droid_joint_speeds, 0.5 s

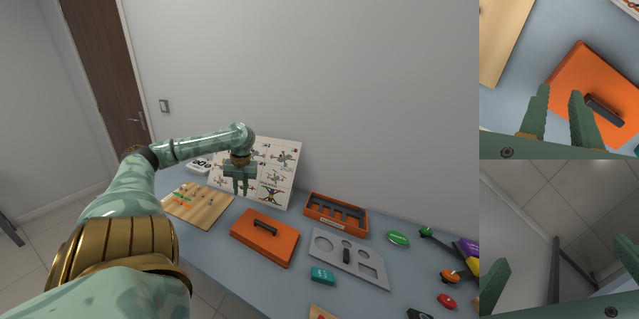R joints 149 81 -133 125 -117 107 -173, 398 -379 137, 0 -1 -100, 0 100 -1, 110. L joints -11 86 32 112 133 -123 -67, 395 484 138, 0 -1 -100, 76 -65 0, 22. Torso joints 236. Base. Head 60 26. Camera 157 80 500, 45 78 -44, 86 -50 0

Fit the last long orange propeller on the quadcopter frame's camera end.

[0.00, 0.00, 0.00, 0.00, 0.00, 0.00, 0.00, 0.00, 0.00, 0.00, 0.00, 0.00, 0.00, 0.00, 0.00, 0.80, 0.000, -0.099, 0.009, 0.331, 0.00, 0.00]
